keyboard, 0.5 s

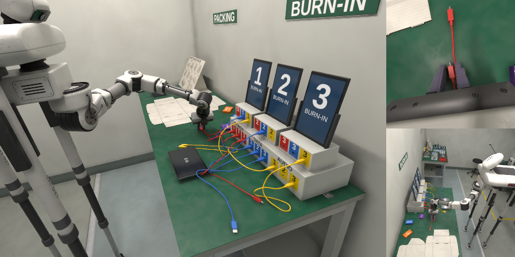R -8 530 1068, -13 87 48, 97 0 26, 21. Base. Camera 546, -4 45 89, 100 10 0

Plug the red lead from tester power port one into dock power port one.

> f1 x21
